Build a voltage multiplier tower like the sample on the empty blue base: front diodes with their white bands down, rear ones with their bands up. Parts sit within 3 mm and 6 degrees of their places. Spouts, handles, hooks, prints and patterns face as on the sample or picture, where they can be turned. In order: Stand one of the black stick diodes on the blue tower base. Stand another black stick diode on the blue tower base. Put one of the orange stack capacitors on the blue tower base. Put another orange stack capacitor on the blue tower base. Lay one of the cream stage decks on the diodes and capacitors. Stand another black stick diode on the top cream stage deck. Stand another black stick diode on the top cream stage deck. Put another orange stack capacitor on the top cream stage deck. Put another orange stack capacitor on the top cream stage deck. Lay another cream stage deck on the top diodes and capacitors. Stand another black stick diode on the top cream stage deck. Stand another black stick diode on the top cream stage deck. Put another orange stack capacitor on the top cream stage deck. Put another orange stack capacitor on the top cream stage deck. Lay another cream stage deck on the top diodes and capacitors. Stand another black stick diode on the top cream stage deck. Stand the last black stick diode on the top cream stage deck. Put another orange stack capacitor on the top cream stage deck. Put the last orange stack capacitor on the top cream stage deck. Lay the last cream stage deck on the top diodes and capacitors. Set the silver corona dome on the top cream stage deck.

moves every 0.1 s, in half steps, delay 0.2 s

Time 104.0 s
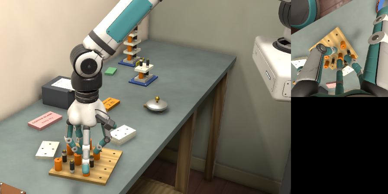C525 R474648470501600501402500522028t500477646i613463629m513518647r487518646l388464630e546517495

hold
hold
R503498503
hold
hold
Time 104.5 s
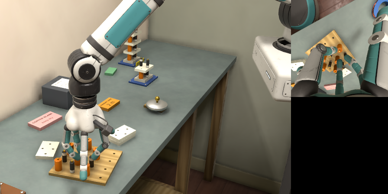C525 R473650467500600501402500522028t500477646i613463629m513518647r487518646l388464630e545519492

R502496504
R503496505
R503498505
hold
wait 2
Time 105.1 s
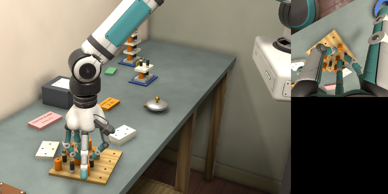C525 R473650468500600500402500522028t500477646i613463629m513518647r487518646l388464630e545519493

R502508501
R502522501
R502532501
R502536501
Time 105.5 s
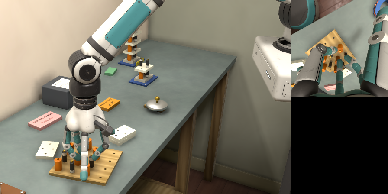C525 R473651468500600500402500522028t500477646i613463629m513518647r487518646l388464630e545520493

R502530501
R503522503
hold
R502502501
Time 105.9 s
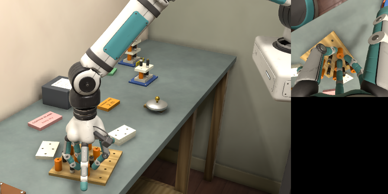C525 R473659468500600501402500522028t500477646i613463629m513518647r487518646l388464630e543525492

R502498501t500501500m499499500r500499500l499500499
Rt500504500m497496500r502496500
Rt500508500r504494500
Rt500504500m497496500r502497500
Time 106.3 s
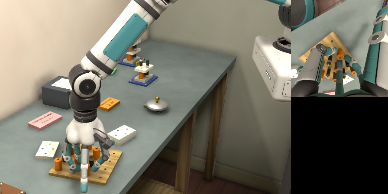C525 R473660468500600500402500522027t500478646i613463629m513517647r487518646l389464631e542526492

Rt500504500m497496500r503496500
Rt500501500m499499499r501500500
Rt500511494i498501501m494492494r506492495l500500499
Rt500521487i496502504m489484488r511485489l502501502
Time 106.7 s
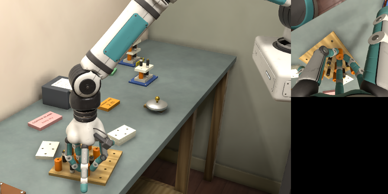C525 R473660468500600500402500522018t500483647i613463629m510514648r490513647l389464631e542526492

R502496501t500519488i493503506m490485490r509487490l506502505
R502482501t500516490i493502506m491487491r508489492l506502505
R502464504i494502505l506502504
R506440515i494502505l505501503
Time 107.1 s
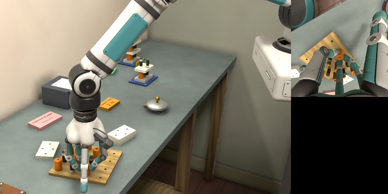C525 R473659468500600500402500522014t500485646i606466635m509513646r491512645l394466635e542526492

R508424531i496501503l504501503
R512426557500498500500l507502504
R516440581
R520458595l502501501
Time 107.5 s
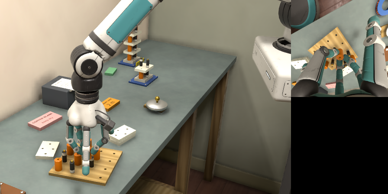C525 R474646472500600500402500522014t500485646i600468640m509513646r491512645l400467639e546517494

R522474602l503501502
R522486605l504501502
R522490605500498500500l503501502
R521494606
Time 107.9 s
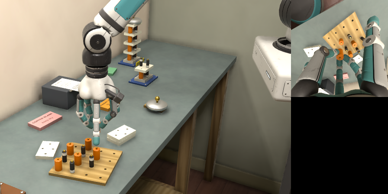C525 R478639493500600500402500521014t500485646i600468640m509513646r491512645l405469643e550506505

R522496607
R522496605
R522496605m492486491l499500499
R522496605
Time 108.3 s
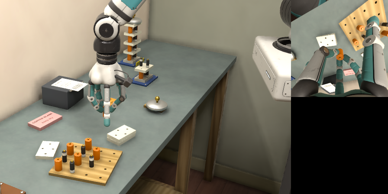C525 R483638516500600500402500520014t500485646i600468640m509513646r491512645l407470644e553501516

R521496606500498500500l500500499
R522496607l502500501
R523496606l503501501
R522496605
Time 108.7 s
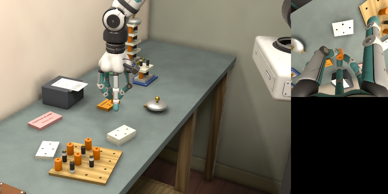C525 R487637539500600499402500520014t500485646i600468640m510513646r492512645l408470644e555499527

R520496603503498500500l502501501
R521496606r507489493
R522496605
R522498605
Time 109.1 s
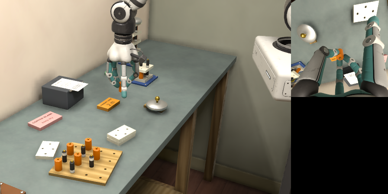C525 R492637562500600500402500518014t500485646i600468640m510513646r492512645l410471645e557499538

R522498605t500518489m490486490r508488492
R522496605t500516490m491487491r507489493
R522496602500498500500
R522496602
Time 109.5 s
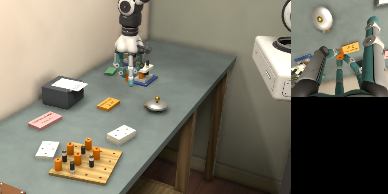C525 R496637585500600500402500519014t500485646i600468640m509513646r491512646l411471645e560501549

R522496605
R522496605
R520498603
R520500603
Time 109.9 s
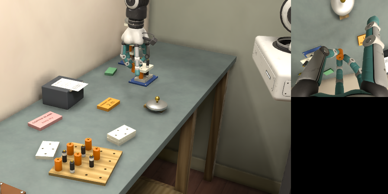C525 R501636607500600499402500518014t500485646i600468640m509513646r491512646l411471645e563506560

R522504602502498501500
R521508593
R517514579
R510518553
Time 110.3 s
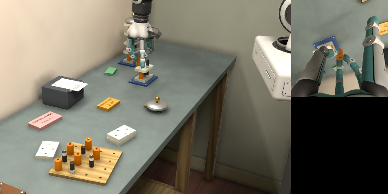C525 R506637630500600500401500517014t500485646i600468640m509513646r491512646l411471645e565513571

R508520525
R504510508
hold
R500496497
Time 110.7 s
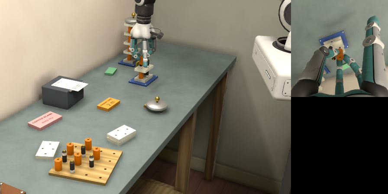C525 R508641640500600500401500517014t500485646i600468640m509513646r491512646l411471645e566522578

hold
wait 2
R501496496
R502496494
Rm492486491
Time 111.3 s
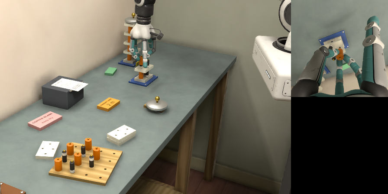C525 R508641640500600500401500517014t500485646i600468640m509513646r491512646l411471645e566522578

R503498497
hold
hold
hold
hold
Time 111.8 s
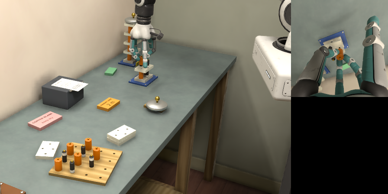C525 R508641640500600500401500517014t500485646i600468640m509513646r491512646l411471645e566521578

hold
R501504498501500498500
R503510500500500497500
R503512500
R503512500
R503510497
R503506497
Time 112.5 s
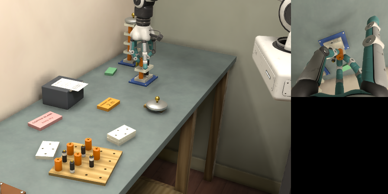C525 R508643640501600500401501517014t500485646i600468640m509513646r491512646l411471645e565523578

R501504498
R503506497
R503508497t500519487m491484489r508487491
R503512497t500521485m489482487r509485489
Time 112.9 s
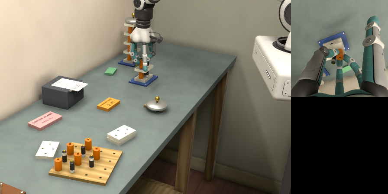C525 R508645640501600500401501517014t500485646i600468640m509513646r491512646l411471645e565525579

R503514497t500523483m488480485r511483487
R504514495t500524483
R505516494t500525482m487479484r512482486
R507518495
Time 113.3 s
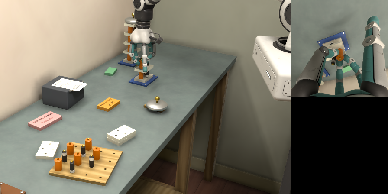C525 R508646640501600500401501517014t500486645i600468640m509513646r492512645l411471645e564525579

R507520495
R507522495
R505522494m486480484r513482485
hold
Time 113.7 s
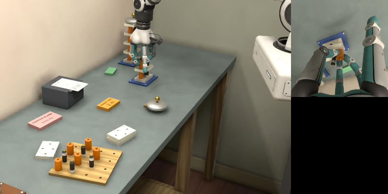C525 R508647640500600500401500517013t500486645i600468640m509513645r492512645l411471645e564525579

hold
R507524495
R507526495
hold
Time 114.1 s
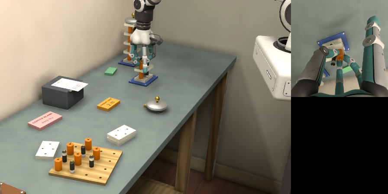C525 R508647640500600501401500517013t500486645i600468640m509513645r492512645l411471645e564526579

R505526494
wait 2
R503512497
R501498498t500519488m489485490r510486490
R501496498t500507496m496494497r504495497
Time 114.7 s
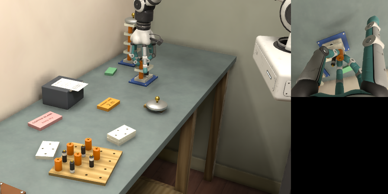C525 R508647640500600501401500517013t500486644i600468640m509513645r492512644l411471645e564526579

Rt500500499m500500499r500500499
Rt500500499m500500499r500500499
Rt500500499m500500499r500500499
Rm500500499r500501500
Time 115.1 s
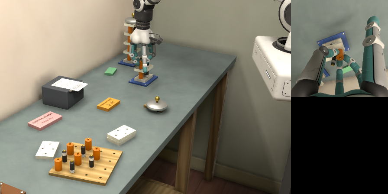C525 R508647640501600500401501517016t500484645i600468640m510514646r491512645l411471645e564525579

Rt500499500m501501500r499502500
Rm501501500
R501496498t500499500m501501500
R501482498
R501466496t500498500i504499497r499501500l492497496
R500454482t500497501i508497493m501501501r498502501l487496492
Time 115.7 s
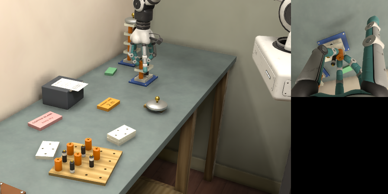C525 R508646640501600500401501517021t500482645i600468640m511516645r490515645l411471645e564525579

R494450464500502500500t500497501l483494488
R489460436500504500500t500497501i506498495m501502501r498502501
R485476409500504500500t500498501m501501501r499502501l489496492
R484490395500504500500i505499496l493498495
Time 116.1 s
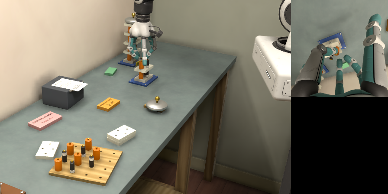C525 R507637635501600500402501518025t500479646i603466638m512517646r488517645l396466636e565518575

R482496394500504500500i510497491
R482502394500504500500i509497492l499500499
R482506394500504500500
R482508394499504502500l499500499
